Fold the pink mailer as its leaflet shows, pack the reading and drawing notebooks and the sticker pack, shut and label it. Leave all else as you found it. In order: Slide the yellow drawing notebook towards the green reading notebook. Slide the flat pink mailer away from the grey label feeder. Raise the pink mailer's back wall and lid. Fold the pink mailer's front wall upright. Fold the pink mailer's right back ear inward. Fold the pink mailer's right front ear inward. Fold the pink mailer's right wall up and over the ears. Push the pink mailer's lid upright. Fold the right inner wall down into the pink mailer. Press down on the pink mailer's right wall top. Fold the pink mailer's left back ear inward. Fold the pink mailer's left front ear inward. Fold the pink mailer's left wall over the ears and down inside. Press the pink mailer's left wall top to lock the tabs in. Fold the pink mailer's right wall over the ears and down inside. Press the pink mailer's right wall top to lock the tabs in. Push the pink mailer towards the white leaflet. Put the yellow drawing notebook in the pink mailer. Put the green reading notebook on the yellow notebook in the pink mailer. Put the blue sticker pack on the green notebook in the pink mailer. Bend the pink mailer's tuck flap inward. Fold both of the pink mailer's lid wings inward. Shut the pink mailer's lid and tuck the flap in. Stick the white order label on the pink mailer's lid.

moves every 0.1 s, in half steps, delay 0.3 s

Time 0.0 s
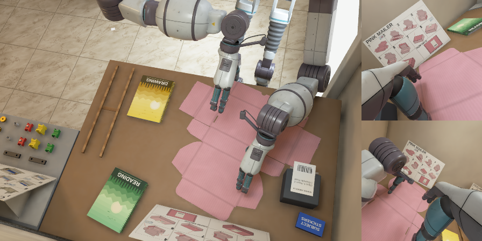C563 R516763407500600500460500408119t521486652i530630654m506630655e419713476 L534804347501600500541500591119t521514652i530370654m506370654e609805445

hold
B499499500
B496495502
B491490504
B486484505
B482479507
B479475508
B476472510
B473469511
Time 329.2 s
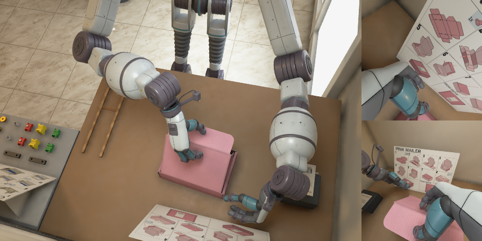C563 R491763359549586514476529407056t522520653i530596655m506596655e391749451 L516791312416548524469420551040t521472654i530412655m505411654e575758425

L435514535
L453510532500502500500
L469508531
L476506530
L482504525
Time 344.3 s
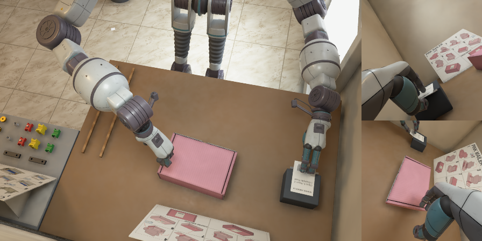C563 R450778360466593515572536440055t522520653i530596655m506596654e371723447 L583796347483574435519567572016t522463653i530426655m506426654e608777513

Lt499496500i500505500m500505500
Lt500496500m500504500
Lt500501500m500501500
Lt501492497i500508497m500503498
Lt502482494i500514494m501506496
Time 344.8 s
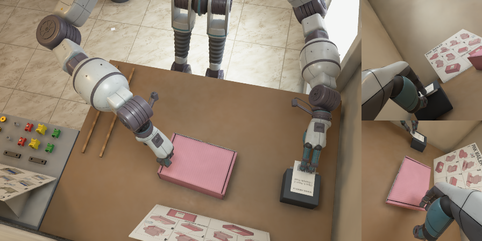C563 R450778360466593515572536440055t522520653i530596655m506596654e371723447 L584796348483574435519567572004t521458653i530434655m506433655e608777514

Lt503475491i499518492m501508496
L500500503t502478492m501508496
L501490504i499518492
L502476509i500519492m500509496
L504462513t502482493e488506508
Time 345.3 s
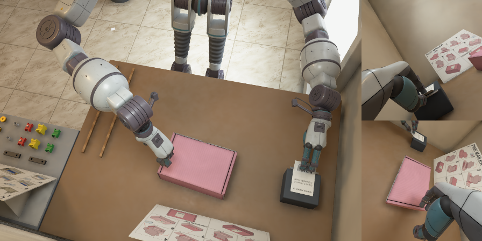C563 R450778360466593515572536440055t522520653i530596655m506596654e371723447 L584795348483574435519567572000t522453652i529435655m506435654e608777513

R500498503 L504454513i497516492m501509495e488506508
L505442514i496515493e494502505
L506434516t500488496i496511495m501507496e500500508
L506424519t500489497i496510496e503498506
L499426520m500506497e500500503
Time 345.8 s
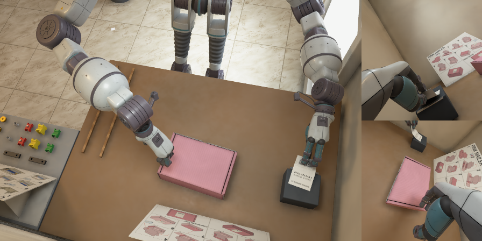C563 R450778360466593515572536440055t522520653i530596655m506596654e371723447 L584786350483574435519567572000t523452651i534439654m506435654e606778515

L465444515500502500500t501489496e479516495
L426466508
L402486503500504500500
L393496498
L393502498500504500500e420540481
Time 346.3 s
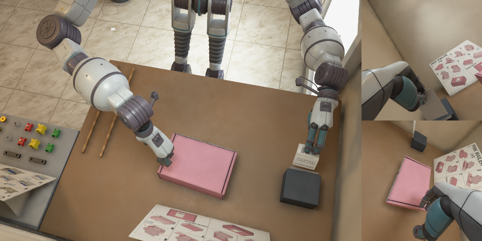C563 R451778360466593515572536440055t522520653i530596655m506596654e371723447 L580770355483574435519567572000t522452652i530438654m506435654e605779516

L392502501e416538482
L392500501500504500500t501487496i499511495e419534482
L392502501500504500500e419532482
L393502498500504500500t501486495i499512494m501507496e416528482
L393502498500504500500e438518483
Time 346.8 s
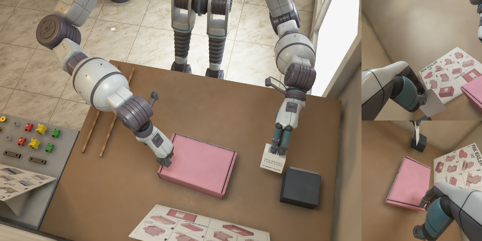C563 R450778360466593515572536440055t522520653i530596655m506596654e371723447 L552769355481574436521567571000t522452652i530438654m506435654e585789511

L393500498500504500500e463508483
L395502501501504501500t501485494i498513494e485502481
L397500500t502483494i498515494m500508496e495500474
L400504500500504500500t502482493i499516493e493502474
L404504501e490502474
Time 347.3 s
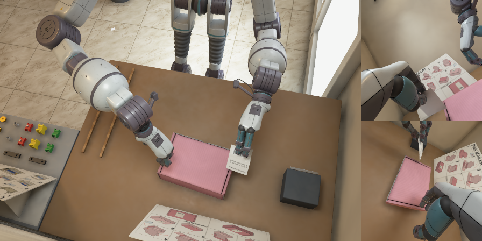C563 R450779360466593515572536440055t522520653i530596655m506596654e371723447 L523769354480574436524567571000t522452652i530437654m506435654e566796506

L411504503e488502475
L421506505e482502481
L428506507e485502481
L428504507e497498476
L435508506500502500500e503498473
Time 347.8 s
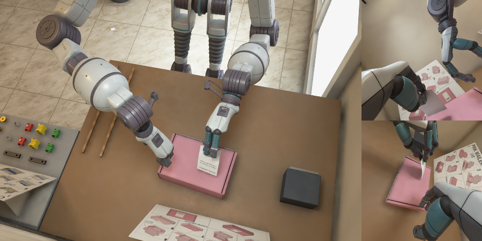C563 R450779360466593515572536440055t522520653i530596655m506596654e371723447 L497770354479575437525567570000t522452652i532438654m506436654e563796499

L459504502e502498482
L486504502501502501500e503498494
Lt501487496i497511495m501506497
Lt500489496i497510495
hold
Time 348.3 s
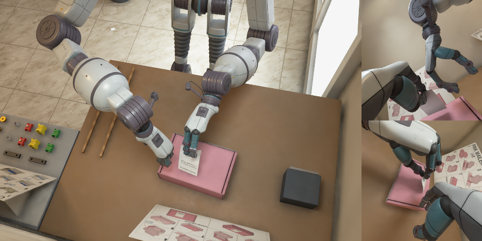C563 R450779360466593515572536440055t522520653i530596655m506596654e371723447 L482772355478574437525567570000t523452652i532438654m506436654e560796494

hold
L501516501
L503534506
L508542517
L512538527
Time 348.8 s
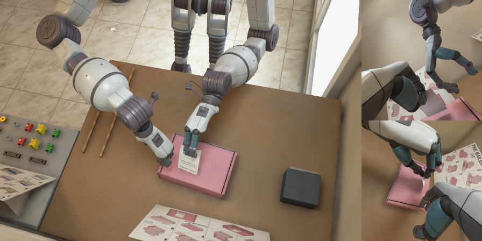C563 R450778360466593515572536440055t522520653i530596655m506596654e371723447 L482772356477574437525567570000t522452652i530438654m506436654e561796493

L511538530t502486496
L510538529i499511496
L509542524
L508542520
L504528513t502486495i500512495
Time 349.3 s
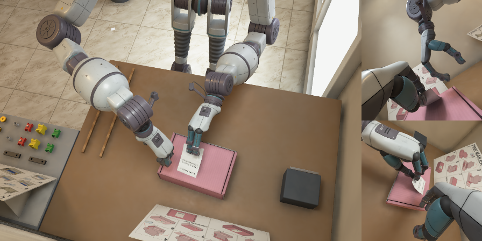C563 R450778360466593515572536440055t522520653i530596655m506596654e371723447 L485782361477574437525567570000t522453652i530438654m506436654e562796503

hold
hold
Lt502484494i500512494
Li500513494m500506496
hold
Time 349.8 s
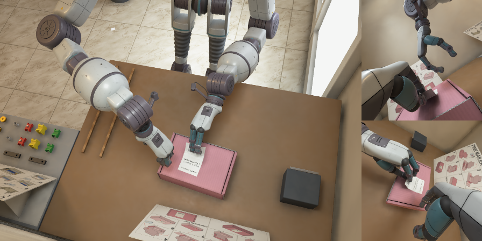C563 R450778360466593515572536440055t522520653i530596655m506596654e371723447 L486789365477574437525567570000t521453652i529438654m506436654e563796511

R516504496 L499502499500498500500t502483494i499514494m500507497
R540512490 L494504497500494500500t502481492i498515493m501507496e481504503
R561518487 L494510497500494500500e484504504
R567520485 L496516498500496500500e497502503
R567520485 L500514500e507498502
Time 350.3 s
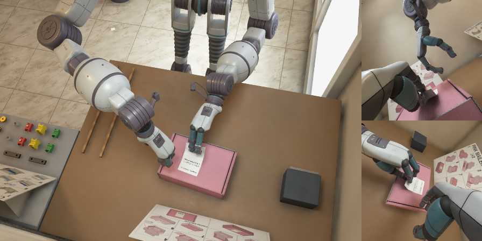C563 R453779360466593515572536440055t522520653i530596655m506596654e372723446 L486789365478574437524567570000t522452652i531438654m506436653e562796511

R566520486
R557522488
R544528492
R527530494 L500502500
R510528496
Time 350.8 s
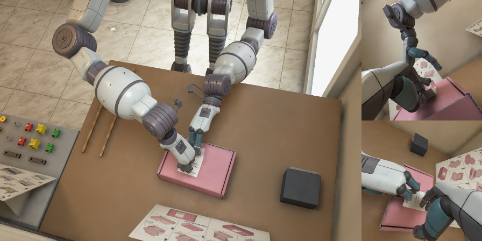C563 R470784356466593515571536440055t522520653i530596655m506596654e385726439 L485792365480574436523567571000t522452651i530438654m507436653e561797512

R503526500e501506501
R499526501
R496528501
Ri500505501
Ri501508501
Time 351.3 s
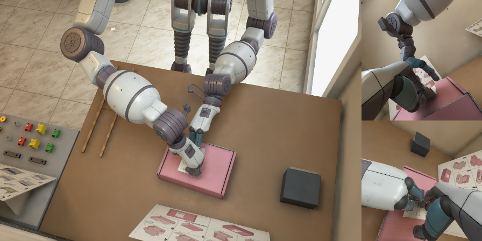C563 R476790354466593515572535440053t522520653i530593654m506596654e391728437 L485792365480574436523567571000t522452651i530438654m507436653e561797512

Ri501510502
Ri501511502
Ri501512502
Ri501513502
Ri501514502 Lt501490497i500508497m500503499
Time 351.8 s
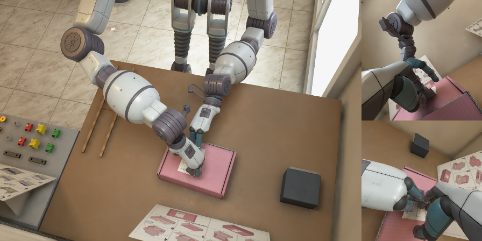C563 R476791354468594514572533440052t522520653i529590653m506595654e391729438 L485792365480575436523567571000t522452651i530438654m507436653e561797512

Ri501515502 L499494499t500499500i500501500m500501500e513498491
Ri501516502 L500492497t500501500i500499500m500499500e520496487
Ri502517502 L500492497e520496487
Ri502518502 L499492499t500500499i500499499m500498499e516498488
Ri502519502 L499494499t500499499i500498500m500498500
Ri501520502 L499494499t500502499i500494500m500494500
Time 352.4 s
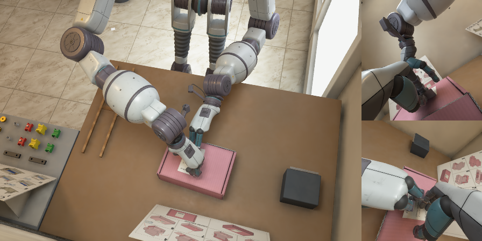C563 R476791354468594514572533440053t522520653i530591654m506596654e391729438 L485792365480574436523567571000t522455652i530437654m507436653e563796510

Ri501521502 L500492497t500508500i500487501m500488501
Ri501521501 Lt500510500i500485501m500487501
Ri501522501 L501494499t500509500
Ri501522501 L503494506t500506500m499496501
Ri501523500 L508494517
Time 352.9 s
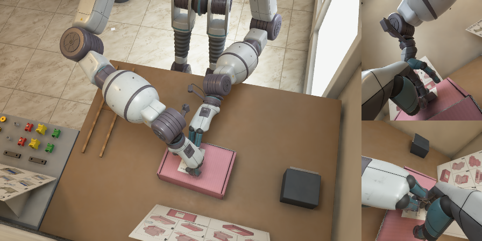C563 R476791354468594514572533440053t522520653i530592655m506596654e390729438 L485791364480574436523567571016t521464653i530428654m506427653e565796509

Ri501524500 L510492529
Ri500525500 L514488536t500499499
Ri499527500 L514484539
Ri499527500 L514482544t499498499
Ri498528500 L516474550t499497499
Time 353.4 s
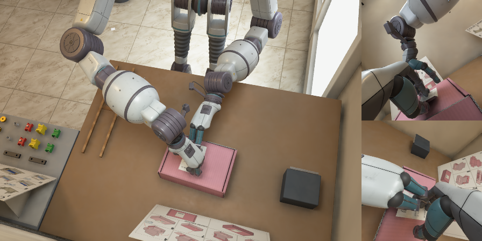C563 R476791355469594514573533440053t522520653i532591654m506596654e390729438 L486790368480574436523567570031t522472653i530420655m506420654e566796511

L520466558t499496499
Ri497528500 L516464550t499495499
Ri496527499 L510476532m500499500
Lt500498500
Lt501498501
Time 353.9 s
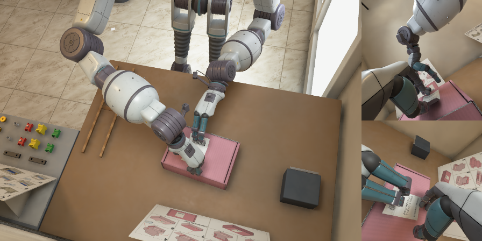C563 R476790355469594514574533441055t522520653i531596655m506596654e390729438 L490785379479573435522568570029t521470653i530420655m506420654e570794521

Ri498523499 Lt501497501
Ri498523499
Lt500498500
L499504490
Ri499523499 L499506487
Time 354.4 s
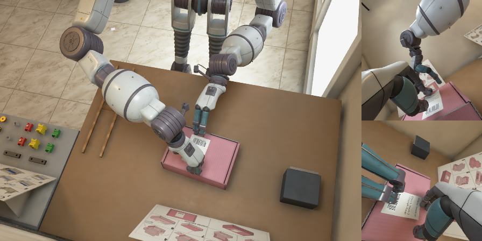C563 R476790355469594514574533441056t522520653i529597655m506596654e390729438 L491783381480574436523567571025t521466654i530420655m505419654e572793523

Ri499522499
hold
hold
R490518498502504509500i499522500 L535476485t500501500i500499500m500499500
R490506498 L568452473t500504500i500495500m500496500e581476461
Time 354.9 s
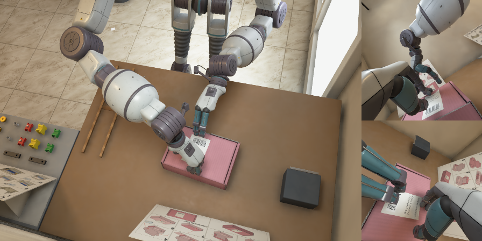C563 R476790355469594514574533441056t522520653i530597654m506596654e390729438 L491784381480574436523567571024t521464653i530420655m505419654e572793523

R493494495502504509500 L583438470t500508500i500492500m500492500e600466452
R499488501501504507500i499515499 L585440471t500510500i500489500m500490500e597462458
R510492529i500503499 L583442475t500511500i500489500m500489500e592456462
R517496552i501491500 L576442479t500511500i500489500m500490500
R512510543i501483500 L547464489i500493500
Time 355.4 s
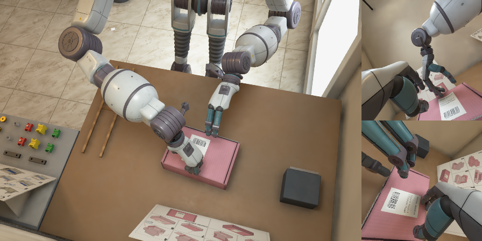C563 R475788355467593515572535440064t522520653i529613655m506596654e390728438 L505773376480574436523567571035t521470654i530414655m505414654e585789516

R505528517i501484500 L517492498
R501536501i500489500
R499532499
R496528501
R493522504
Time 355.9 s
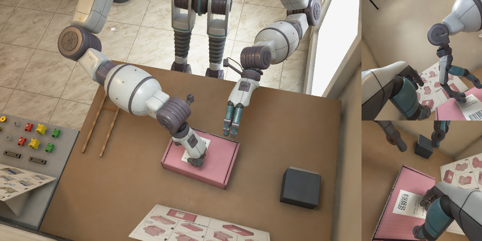C563 R478790363466593514571535439056t522520653i530598654m506596654e388730440 L518763373479574436523567571059t521482654i530402655m505402654e602780509

R491502505
R491482508i501504501
R502480520i501503501
R513486535i500501500 L500498500
R519500548i500499500e491502505
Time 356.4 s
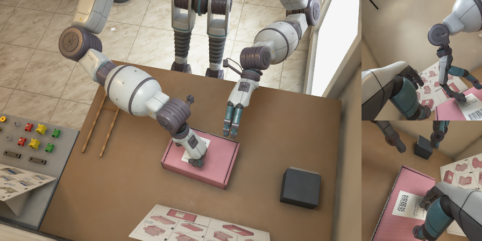C563 R478790363467593515571534439055t522520653i529595654m506596654e388731440 L518764373480575436523567571060t521482654i530402655m505402654e602781510

R518502543
R509512524
R502528509
R500534500
R500530500
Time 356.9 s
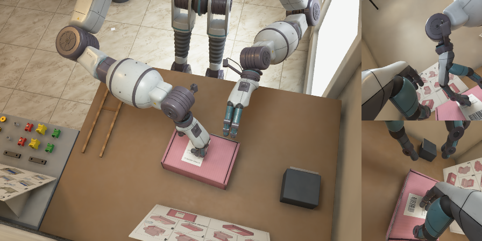C563 R481787372466593514571535439055t522520653i530596655m506596654e386730441 L518764373480574436523567571060t521482654i530402655m505402654e602781510

R497526503i500503500
R496520504i500506501
R494500503i501508501
R494480505i501509502
R502478517i501508501
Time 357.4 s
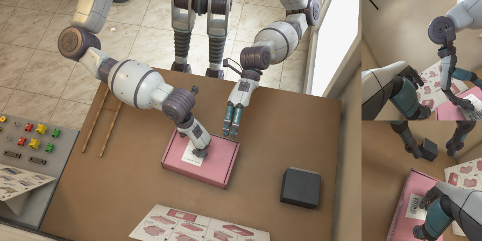C563 R482791372467593514571534439052t522520653i529590653m506596654e386733442 L518764373480574436523567571060t521482654i530402655m505402654e602781510

R511484530i500501500
R517496539i500498500
R515502537i500497500
R510514523e498504504
R502526509
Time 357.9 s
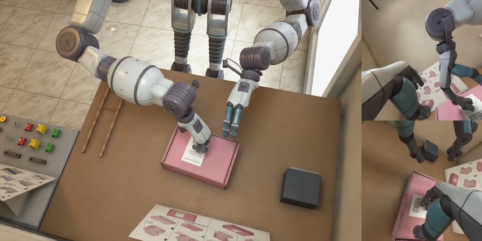C563 R483788377466593515571535439056t522520653i530599655m506596654e385732442 L517764373480574436523567571060t521482654i530402655m505402654e602781510

R500532500
R500532500
R497528503
R493520504
R490496507i501507501
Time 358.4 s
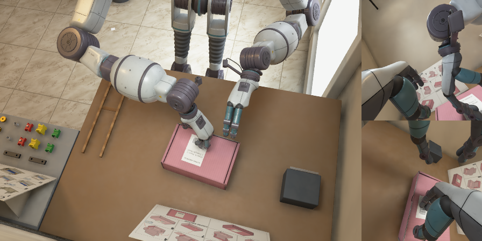C563 R485791380467593514571535439053t522520653i530592654m506596654e385734444 L517764373480574436523567571060t521482654i530402655m505402654e602781510

R483470511i501508501
R459450521i501506501
R436440534i500500501
R422448545i500498500e425470536
R417452546e422470542
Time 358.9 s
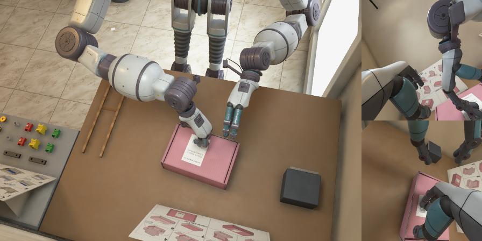C563 R483788382467593515571535439056t522520653i530598655m506596654e383734444 L517764372480575437523567571060t521482654i530402655m505402654e602781510

R416454544i500498499e424470548
R419456544e427472550
R419454544e430470553
R423458543e435472554
R449472527e460480534
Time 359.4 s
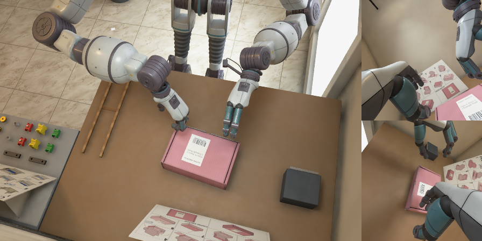C563 R461774393466593514571535439055t522520653i530596654m506596654e364726454 L517764373479574436523567571060t521482654i530402655m505402654e602781510

hold
R500502500
hold
R501500499
hold
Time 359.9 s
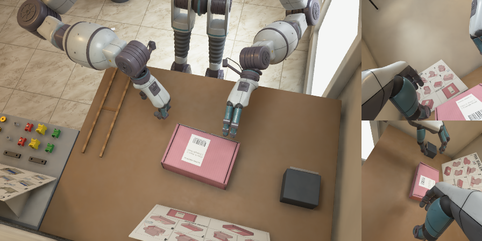C563 R448767400466593515571535439055t522520653i530595654m506596654e351721464 L517764373480574436523567571060t521482654i530402655m505402654e602781510

L500500503
R499500501 L500500506
L500500506
hold
hold
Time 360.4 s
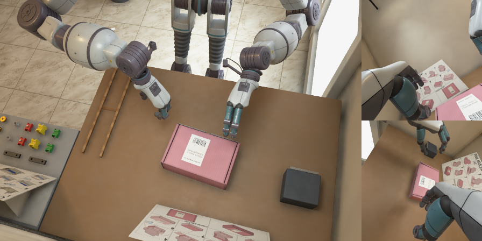C563 R449767400466593515571536439055t522520653i530595654m506596654e351721464 L517764373480574436523567571060t521482654i530402655m505402654e602781510

hold
hold
hold
hold
hold
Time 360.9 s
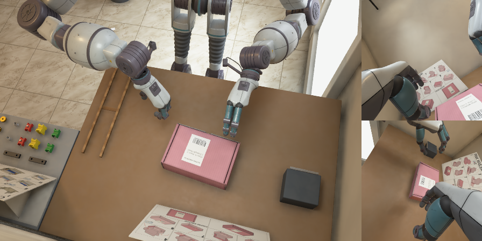C563 R449767400466593515571536439055t522520653i530595654m506596654e351721464 L517764373480574436523567571060t521482654i530402655m505402654e602781511

hold
hold
hold
hold
hold
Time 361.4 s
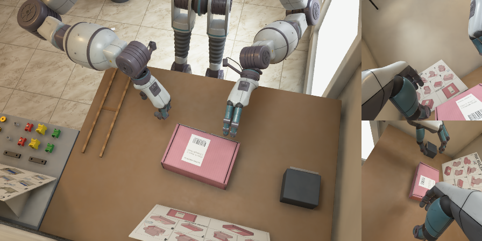C563 R449767400466593515571536439055t522520653i530595654m506596654e351721464 L517764373480574436523567571060t521482654i530402655m505402654e602781510

done
